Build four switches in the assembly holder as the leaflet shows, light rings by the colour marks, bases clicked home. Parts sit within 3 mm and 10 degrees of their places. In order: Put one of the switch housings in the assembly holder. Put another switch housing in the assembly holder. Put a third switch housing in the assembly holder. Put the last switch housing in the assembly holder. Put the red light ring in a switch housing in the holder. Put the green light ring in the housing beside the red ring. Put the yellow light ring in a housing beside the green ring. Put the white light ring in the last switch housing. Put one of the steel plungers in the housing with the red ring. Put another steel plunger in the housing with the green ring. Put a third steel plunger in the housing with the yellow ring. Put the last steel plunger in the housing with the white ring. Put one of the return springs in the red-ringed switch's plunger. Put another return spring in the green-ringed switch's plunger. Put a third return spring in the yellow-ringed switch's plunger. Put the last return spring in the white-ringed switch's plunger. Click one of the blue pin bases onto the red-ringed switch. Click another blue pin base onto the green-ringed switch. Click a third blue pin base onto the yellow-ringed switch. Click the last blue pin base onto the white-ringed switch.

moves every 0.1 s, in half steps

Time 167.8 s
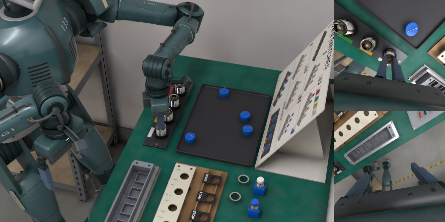C544 R437745457500600500445500416110e369710429 L486791539501600501511501401017e506746610

hold
hold
hold
L502494501
L505484504
L514482512500500500521
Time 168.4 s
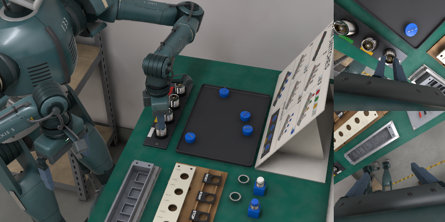C544 R437745457500600500445500416110e369710429 L486789539501600501511501401020e506745611

L529490525
L548496542
L565500556
L574500564
L577500570
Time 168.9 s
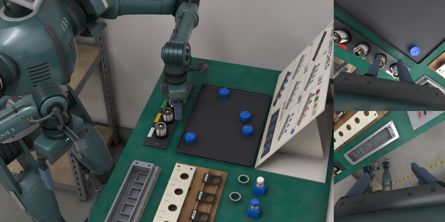C544 R437745457500600500445500416110e369710429 L500788551501600501511500401041e504741626

L577500570
L577500570
L579500568e478474550
L579500568
L576502566
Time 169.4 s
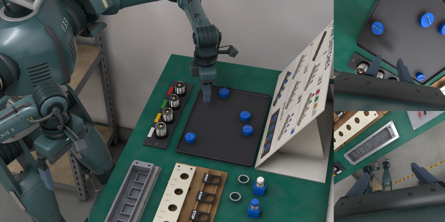C544 R437745457500600500445500416110e369710429 L521788570500600500511500401041e497735641

L568506562
L556510548
L538516533
L520516517
L508508507
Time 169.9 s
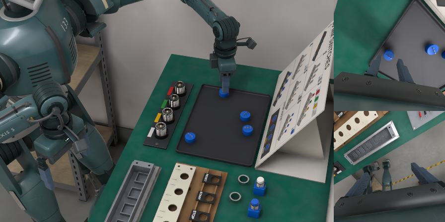C544 R437745457500600500445500416110e369710429 L534791581500600500511500401041e495735646

hold
hold
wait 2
L500510500
L500520500
L500528500
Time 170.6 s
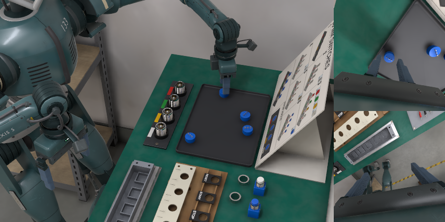C544 R437745457500600500445500416110e369710429 L535793582500600501511500401041e495735645

L500528500
L500522500
L500516500
hold
hold
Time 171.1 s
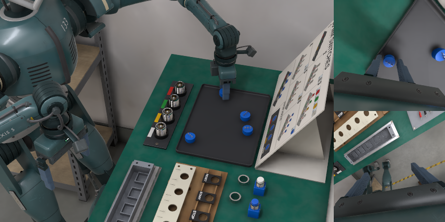C544 R437745457500600500445500416110e369710429 L535798582500600501511500401041e495737645

L498500499501500498476
hold
L500500500
hold
L500496500
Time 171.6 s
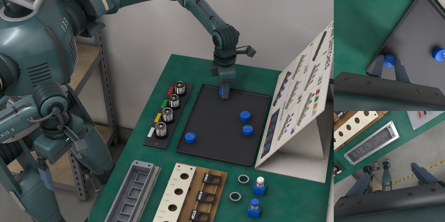C544 R437745457500600500445500416110e369710429 L534798582501600501511501401028e495737645

L500484500500502500500
L499468502500506500500
L494450500500518500500
L492442501500528500500
L489456501500534500500
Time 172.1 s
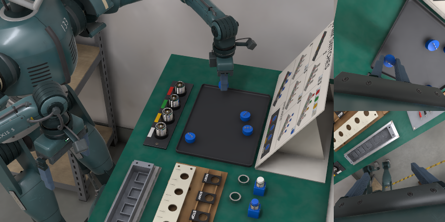C544 R437745457500600500445500416110e369710429 L533788582501600501499501400028e494734646

L483478501499536502500
L479492503500536500500
L475498502500536500500
L470500504502536501500
L465502504502536501500
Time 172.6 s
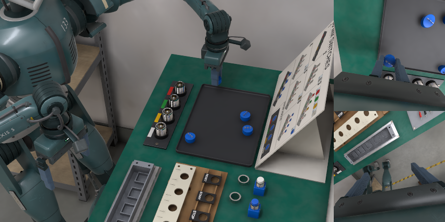C544 R437745457500600500445500416110e369710429 L527785582501600501465501406028e492732649

L462502504500536500500
L459500504499534502500
L459500504499534502500
L459500504500536500500
L459500504500536500500
